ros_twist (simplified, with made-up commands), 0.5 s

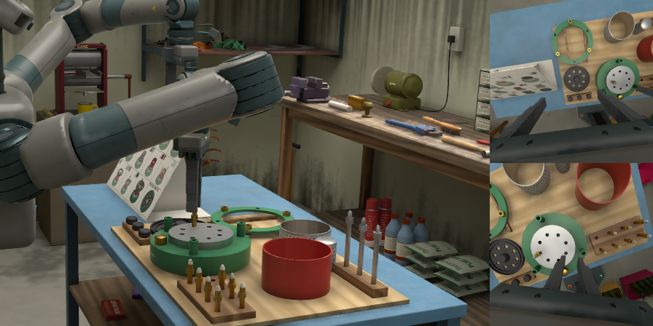R 475 -48 165, 1 1 -100, -50 -87 -1, 30. L 546 261 325, 0 0 -100, 0 -100 0, 128. Base. Camera -115 -1632 646, 40 89 -22, 92 -40 4

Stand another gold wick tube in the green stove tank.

right_twist: {linear: {x: -0.067, y: -0.159, z: -0.100}, angular: {x: 0.00, y: -0.01, z: 0.21}}
right_gripper: {position: 0.030}
left_twist: {linear: {x: 0.000, y: -0.001, z: 0.000}, angular: {x: 0.00, y: 0.00, z: 0.00}}
left_gripper: {position: 0.128}
cmd_vel: {linear: {x: 0.000, y: 0.000}, angular: {z: 0.000}}
